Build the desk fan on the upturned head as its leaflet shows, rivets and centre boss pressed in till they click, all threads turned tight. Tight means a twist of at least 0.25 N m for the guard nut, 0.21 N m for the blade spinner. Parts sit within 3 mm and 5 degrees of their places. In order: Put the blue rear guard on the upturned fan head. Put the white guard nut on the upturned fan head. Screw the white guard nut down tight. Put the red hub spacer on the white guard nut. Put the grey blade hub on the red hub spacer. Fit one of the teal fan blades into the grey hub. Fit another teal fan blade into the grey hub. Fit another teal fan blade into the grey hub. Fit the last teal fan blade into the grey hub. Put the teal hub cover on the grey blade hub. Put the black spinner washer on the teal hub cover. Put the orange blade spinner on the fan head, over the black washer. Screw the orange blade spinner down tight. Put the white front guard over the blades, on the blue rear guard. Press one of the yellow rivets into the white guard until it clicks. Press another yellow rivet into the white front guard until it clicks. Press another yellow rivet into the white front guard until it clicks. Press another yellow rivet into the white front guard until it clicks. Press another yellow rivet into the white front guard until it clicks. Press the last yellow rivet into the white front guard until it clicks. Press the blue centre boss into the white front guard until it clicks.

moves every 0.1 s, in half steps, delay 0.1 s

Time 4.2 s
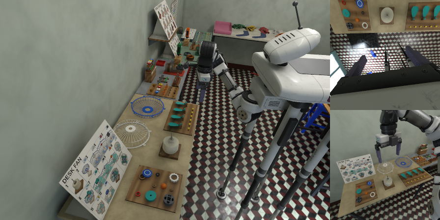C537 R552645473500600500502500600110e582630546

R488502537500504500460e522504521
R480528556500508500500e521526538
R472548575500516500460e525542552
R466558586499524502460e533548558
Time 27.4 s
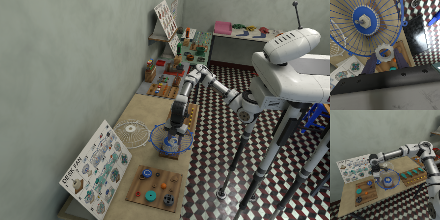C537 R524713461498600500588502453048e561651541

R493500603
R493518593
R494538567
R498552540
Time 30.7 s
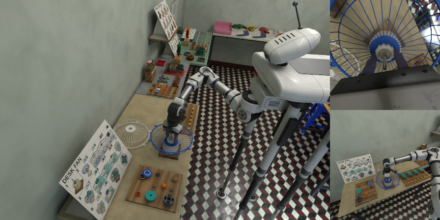C537 R523737485499600500573501432048e573663558

R499504502500600500500
R500504500499600502500
R500502500499598502500
R500502500499598502500
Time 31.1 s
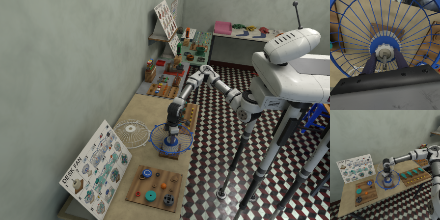C537 R522737485498600500510500401048e573659557

R500502500497598500500
R500504500497598500500
R500502500497598500500
R500502500497598500500
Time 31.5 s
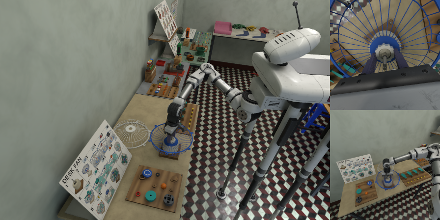C537 R523737485499600501443500418048e573655556

R498502499499598502500
R498502499499600502500
R498502499497600503500
R498502499497598503500
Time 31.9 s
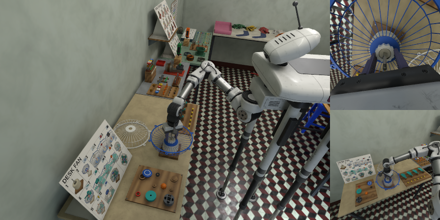C537 R523737485499600501401500484048e574650553

R498502499497580503500
R498502499499542502500
hold
R497502497500502503500
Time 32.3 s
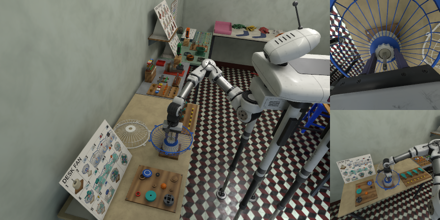C537 R523737485500600500402500521048e574647552

hold
hold
hold
R500500500500500500500
hold
hold
hold
R498500499500500500511
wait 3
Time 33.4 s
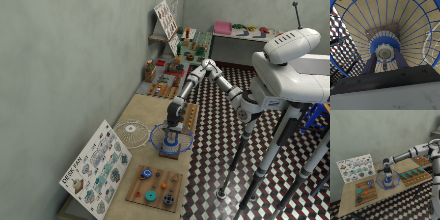C537 R523737485500600500402500522048e574647552

hold
hold
R500502500499484502500e501520511
R500502500499440502500e499546523
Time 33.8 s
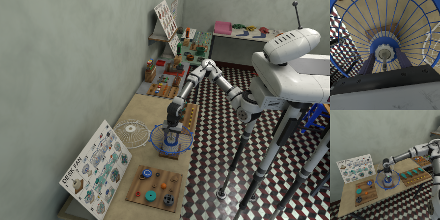C537 R523737485499600500402499521059e574648553

R498502499502400501500
R498500499502382501500
R500500497500380500500e498530509
R500500500501380498500
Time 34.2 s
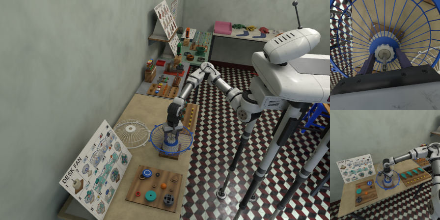C537 R522737485498600500412499452059e573656556

R500502500503380500500
R500500500502380501500
R500500500500380500500
R500500500500380500500
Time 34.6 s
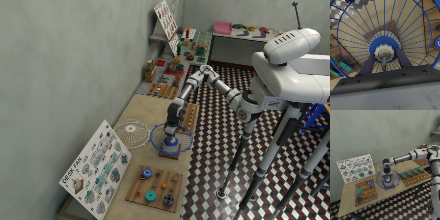C537 R522737485498600500479500402059e573660557

R500500500501380498500
R500500500501380498500
R500500500500380500500
R500502500500380500500
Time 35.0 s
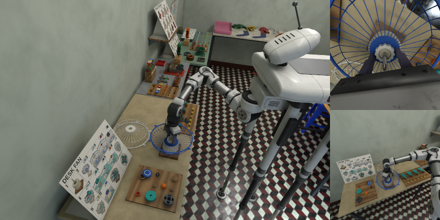C537 R522737485499600500562501421059e573664558

R500500500502380501500
R500500500502380501500
R500500500501378498500e499520504
R500500500501378498500
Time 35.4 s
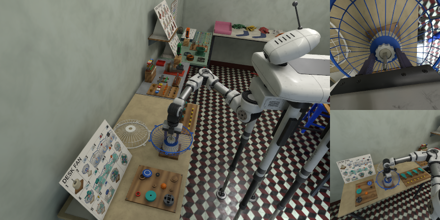C537 R523737485498600500600502496059e573667559

R500500500500380500500
R500500500500380500500
R500500500503380500500
R500500500503380500500
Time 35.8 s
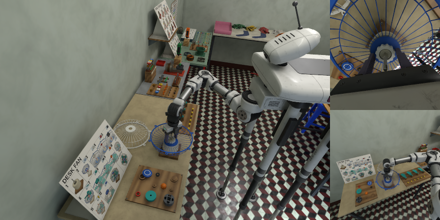C537 R522737485499600499575501567059e573670559

R500500500501380498500
R500500500500380500500
R500500500500380500500
R500500500503380500500
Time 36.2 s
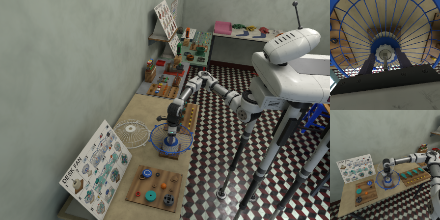C537 R522737485499600500497500600059e573671559

R500500500503394500500
R500500500500438500500
R500500500500478500500
hold
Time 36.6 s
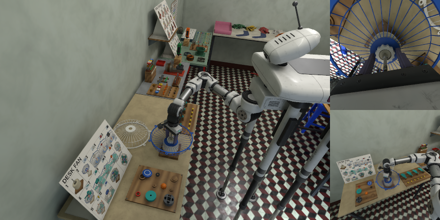C537 R522737485498600500433499575059e573672560

hold
R500500500500502500460
R500500500500502500460
R500500500500500500460
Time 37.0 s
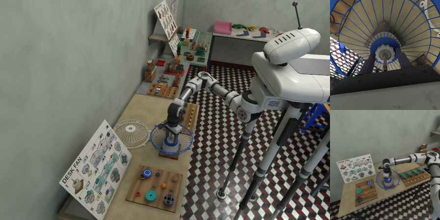C537 R522737485498600500433499574059e573672559

hold
R500500500500500500460
R500500500500500500490
R500500500500514500490
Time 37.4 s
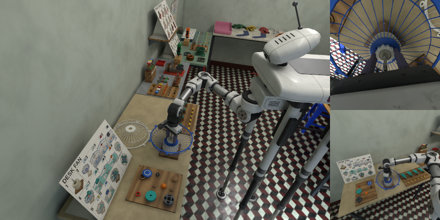C537 R522737485498600500433499574049e573672559

R500500500498554499490e500502500
R500500500497592500500
R500500500499608502500
R500500500497610500500
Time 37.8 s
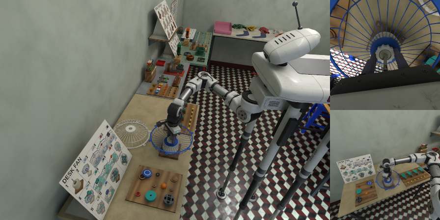C537 R522737485498600500472499596048e573671559

R500500500497612500500
R501500498497612500500
R501500498497612500500e502500501
R500500497497612500500
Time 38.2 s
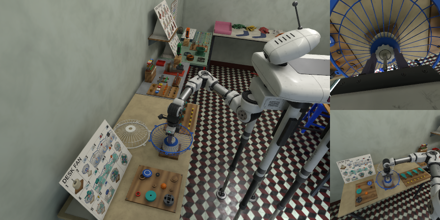C537 R522737485499600501549500587048e573670559

R500500497497612503500
R500500497497610503500
R500500497497610503500
R498500496497612503500
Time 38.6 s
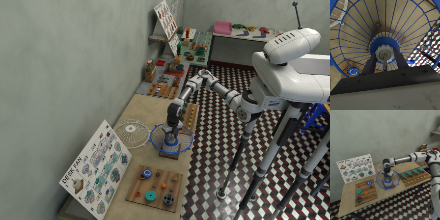C537 R523737485500600501597500525048e573668559

R498500496497612503500
R498500496497612503500
R497500497499612504500
R497500497500612503500
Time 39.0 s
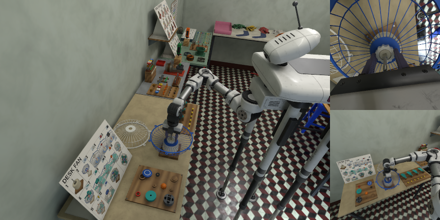C537 R523737485500600500585500447048e573665558

R497500497500612503500
R495500496500612503500
R494500498500610503500e500490497
R496498499500610503500
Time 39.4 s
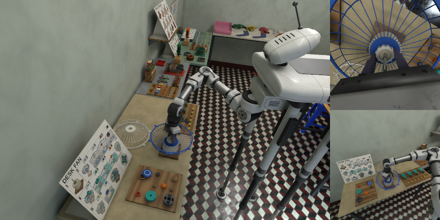C537 R523737485500600500530500404048e573662558

R496498499500612503500
R496498499500612503500
R496498499499612502500
R494498501499612502500
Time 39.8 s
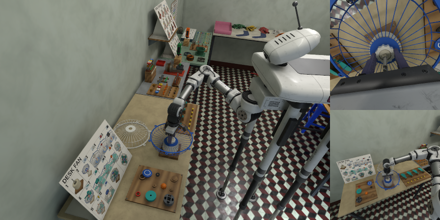C537 R523737485499600500443500418048e573658557

R496498502500612503500
R496498502500612503500
R496498502500612503500
R496498502500598503500e503484497
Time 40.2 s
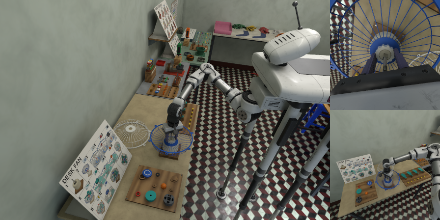C537 R523737485500600500401500484048e573653555

R497498503500558503500
hold
hold
R499498502502500501511
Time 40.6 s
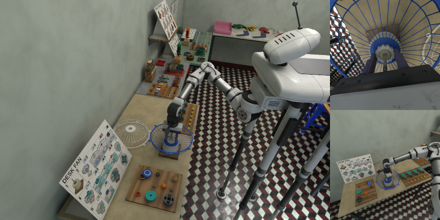C537 R523737484499600499402500520048e573653555

hold
hold
R499498502
hold
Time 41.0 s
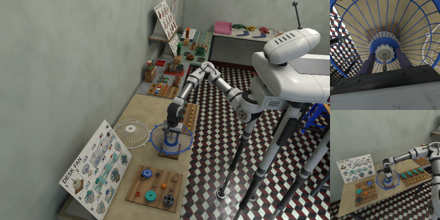C537 R523737485499600500402499520059e573653555

R500500500500466500500
R500500500500418500500
R500500500500388500500
R500500500502380501500
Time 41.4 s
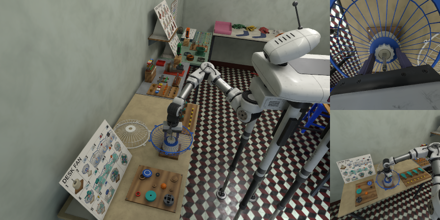C537 R522737485499600500402499483059e573655556

R500502500502380501500
R500502500501380498500
R500500500501380498500
R500500500500380500500
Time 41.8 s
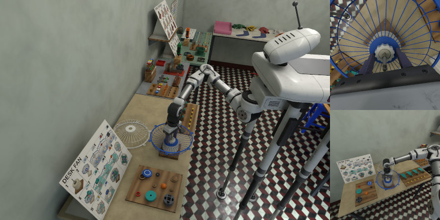C537 R522737485499600500441499420059e573658557

R500500500500380500500
R500500500500380500500
R500500500502378501500
R500500500502378501500e499522504
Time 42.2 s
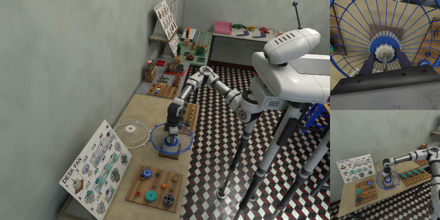C537 R522737485499600500534500406059e573663558

R500500500501380498500
R500502500501380498500
R500500500500380500500
R500500500500380500500
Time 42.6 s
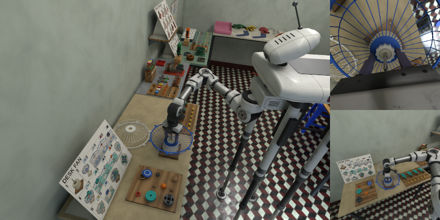C537 R522737485499600500594501466059e573667559

R500500500502380501500
R500502500503380500500
R501500498501380498500
R500500500501380498500
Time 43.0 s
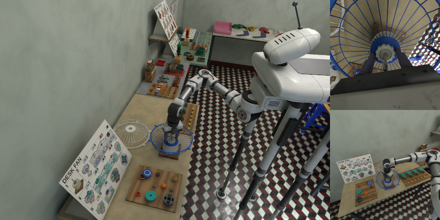C537 R522737485498600500592501540059e573669559

R500500500500380500500
R500500500500380500500
R500500500500380500500
R500500500503380500500
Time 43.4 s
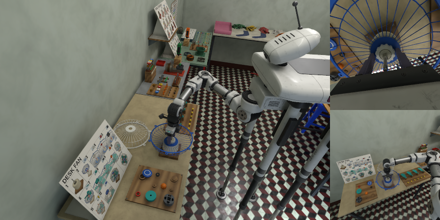C537 R523737485499600500518501598059e573671560

R500500500503380500500
R498500499501380498500e497516500
R500502500500414500500
R500502500500462500500
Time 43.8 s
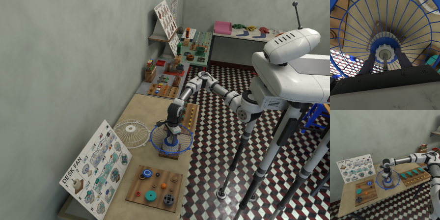C537 R522737485499600500438499579059e573674560

hold
R500500500500500500500
R500500500500500500460
R500500500500500500460
R500500500500500500460
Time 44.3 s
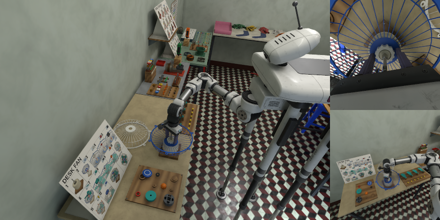C537 R522738485499600500432499573059e573674560

hold
hold
R500500500500500500490
R500500500500502500490
R500500500500532500490
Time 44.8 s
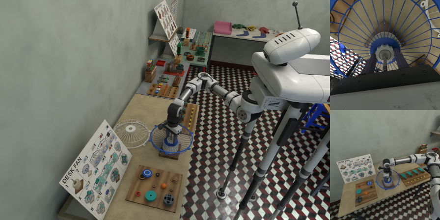C537 R522738485499600500432499573049e573674560

R500500500500576500500
R500500500500604500500
R500500500499610502500
R500498500499610502500
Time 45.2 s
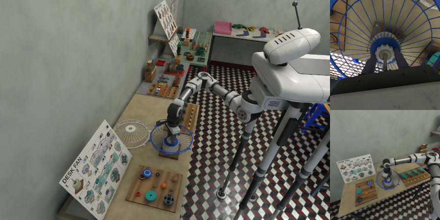C537 R522738485499600500480500598049e573672560

R500498500499612502500
R501498498497612500500
R500498497497612500500
R500498497497612500500
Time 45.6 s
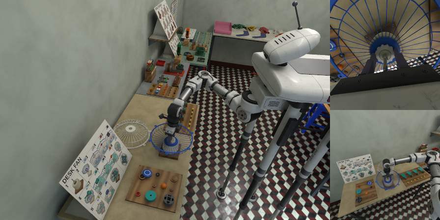C537 R522738485499600501557500582049e573670559

R500498497499612502500e502496501
R500498497497612503500
R500498497497612503500
R498498496497612503500
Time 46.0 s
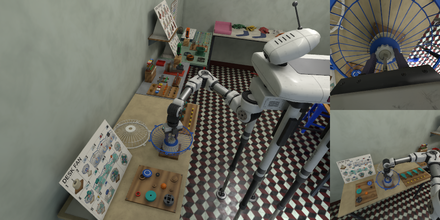C537 R523738485500600501597500525049e573669559

R498498496497610503500
R497498497499610504500
R497498497499612504500
R497498497499612504500
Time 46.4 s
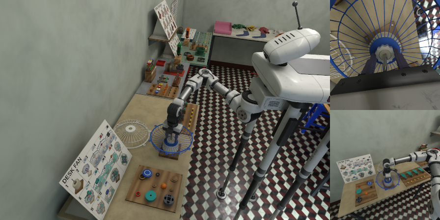C537 R523738485500600500585500448049e573666559

R495498496500612503500
R495498496500612503500
R496498499500612503500
R496496499500612503500
